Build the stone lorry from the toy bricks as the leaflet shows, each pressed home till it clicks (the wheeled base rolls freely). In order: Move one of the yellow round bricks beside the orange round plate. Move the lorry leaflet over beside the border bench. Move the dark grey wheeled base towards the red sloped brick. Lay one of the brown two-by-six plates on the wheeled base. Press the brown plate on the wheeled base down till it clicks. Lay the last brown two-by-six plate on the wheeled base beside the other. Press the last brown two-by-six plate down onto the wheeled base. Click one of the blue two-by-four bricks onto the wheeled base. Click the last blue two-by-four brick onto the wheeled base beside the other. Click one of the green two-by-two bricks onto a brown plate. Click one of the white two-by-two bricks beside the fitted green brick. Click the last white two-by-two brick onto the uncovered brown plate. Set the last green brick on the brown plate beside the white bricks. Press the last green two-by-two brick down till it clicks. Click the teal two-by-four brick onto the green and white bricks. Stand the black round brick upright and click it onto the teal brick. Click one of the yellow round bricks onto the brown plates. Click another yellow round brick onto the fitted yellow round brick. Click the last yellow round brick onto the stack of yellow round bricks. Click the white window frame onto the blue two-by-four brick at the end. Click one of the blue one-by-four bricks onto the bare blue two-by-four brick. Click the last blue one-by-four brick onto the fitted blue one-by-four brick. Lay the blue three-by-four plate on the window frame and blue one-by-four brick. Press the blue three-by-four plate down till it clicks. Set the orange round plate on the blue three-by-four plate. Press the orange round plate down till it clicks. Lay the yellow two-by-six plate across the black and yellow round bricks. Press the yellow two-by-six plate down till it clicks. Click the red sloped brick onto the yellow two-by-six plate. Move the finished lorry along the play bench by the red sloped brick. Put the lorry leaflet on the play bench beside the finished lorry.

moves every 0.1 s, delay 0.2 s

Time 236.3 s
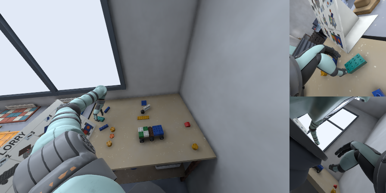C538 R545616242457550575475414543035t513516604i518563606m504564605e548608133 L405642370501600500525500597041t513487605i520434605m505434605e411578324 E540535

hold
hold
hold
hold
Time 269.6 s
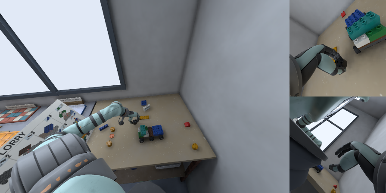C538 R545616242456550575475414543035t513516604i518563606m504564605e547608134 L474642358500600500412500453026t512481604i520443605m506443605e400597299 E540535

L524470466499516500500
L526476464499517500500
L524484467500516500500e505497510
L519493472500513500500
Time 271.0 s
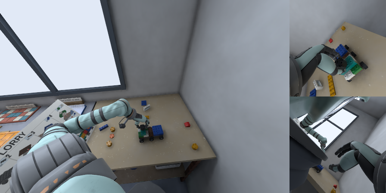C538 R545616242456550575475414543035t513516604i518563606m504564605e547608134 L489629337500600500401500487025t512481604i520443605m505443605e400591306 E540535

L501504500
L500503499
L500502499
hold
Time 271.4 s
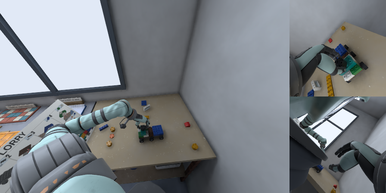C538 R545616242456550575475414543035t513516604i518563606m504564605e547608134 L490631337501600498401501487025t512481604i520443605m505443605e401592306 E540535

hold
hold
hold
L500500500
hold
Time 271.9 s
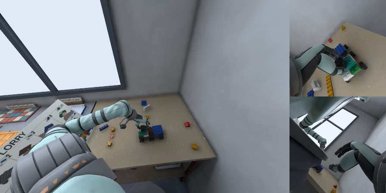C538 R545616242456550575475414543035t513516604i518563606m504564605e547608134 L490631337501600498401501487025t512481604i520443605m505444604e401593306 E540535

hold
Lt502480494i499512497m500507498
Lt503471490i498516495m500512496
L500503500
L500506500i498517495
L500509500
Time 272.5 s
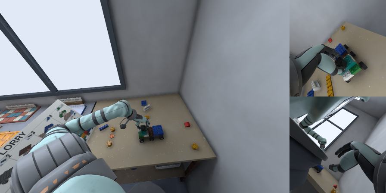C538 R545616242456550575475414543035t513516604i518563606m504564605e547608134 L490631337501600499401501487024t512480604i520443605m505444605e401593306 E540535

L500509500
Lt503471489i497516495m500513495
L499508500499500501500
hold
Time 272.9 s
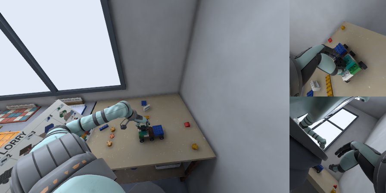C538 R545616242456550575475413543035t513516604i518563606m504564605e547608134 L490633338502600499401501487023t512480604i521444605m505444604e401594306 E540535

hold
hold
L500503500t502485496i499508498m500507498
L500500500500500500500t500499500i500501500m500501500
L500500500t500501500i500499500m500499500
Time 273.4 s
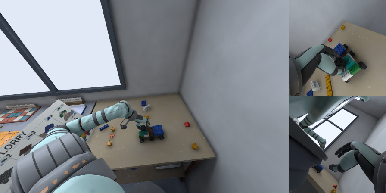C538 R545616242456550575475413543035t513516604i518563606m504564605e547608134 L490633338501600498401501487023t512480604i520444605m505444604e401593306 E540535

L500500499t500501500i500498500m500498500
Lt500501500i500498500m500498500
Lt500502500i500497500m500497500
Lt500506500i500492500m500491500
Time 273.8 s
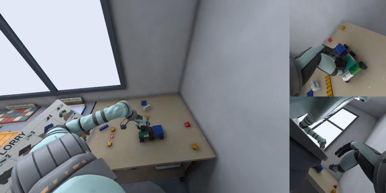C538 R545616242456550575475414543035t513516604i518563606m504564605e547608134 L490632337501600498401501487028t512483604i520442606m505443605e401593305 E540535

Lt501505500i500493500
Lt501503500m500495500
hold
hold
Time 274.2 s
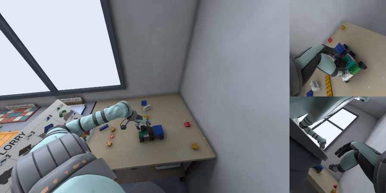C538 R545616242456550575475414543035t513516604i518563606m504564605e547608134 L490633337501600498401501487039t512487604i520435606m505435605e401593305 E540535

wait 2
L500492500
L499486500
L492480501500502500500e493487502
L482477503500504500500e488483498
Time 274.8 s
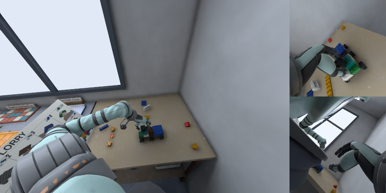C538 R545616242456550575475414543035t513516604i518563606m504564605e547608134 L490631337501600498401501487041t513488604i520434606m505434605e401592306 E540535

L468489506500507500500e482485487
L456504508500509501500e481491478
L451511509501510501500e484496476
L451514509501511500500
